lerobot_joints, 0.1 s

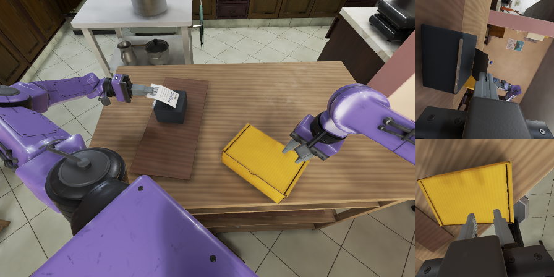R joints 101 22 84 98 -51 -91 103, 456 28 992, 0 17 -99, -2 -99 -17, 32. L joints 74 101 68 72 42 -97 -4, 387 566 953, 65 -75 -14, 9 -10 99, 0. Torso joints 748. Base. Head 40 56. Camera 104 46 1452, 43 35 -83, 64 -77 0
{"right_j1.pos": 101.0, "right_j2.pos": 21.6, "right_j3.pos": 83.6, "right_j4.pos": 98.3, "right_j5.pos": -50.5, "right_j6.pos": -91.5, "right_j7.pos": 103.5, "right_grip.pos": 34, "left_j1.pos": 74.2, "left_j2.pos": 101.5, "left_j3.pos": 68.4, "left_j4.pos": 72.1, "left_j5.pos": 42.5, "left_j6.pos": -96.7, "left_j7.pos": -3.7, "left_grip.pos": 0, "t1.pos": 748.5, "forward.pos": 0.0, "left.pos": 0.0, "turn_left.pos": 0.0, "pan.pos": 39.7, "tilt.pos": 56.2}

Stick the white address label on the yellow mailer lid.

{"right_j1.pos": 100.9, "right_j2.pos": 21.5, "right_j3.pos": 83.7, "right_j4.pos": 98.1, "right_j5.pos": -50.6, "right_j6.pos": -91.6, "right_j7.pos": 103.4, "right_grip.pos": 34, "left_j1.pos": 73.3, "left_j2.pos": 104.4, "left_j3.pos": 73.6, "left_j4.pos": 85.2, "left_j5.pos": 34.1, "left_j6.pos": -88.7, "left_j7.pos": -4.9, "left_grip.pos": 0, "t1.pos": 748.2, "forward.pos": 0.0, "left.pos": 0.0, "turn_left.pos": 0.0, "pan.pos": 39.7, "tilt.pos": 56.2}
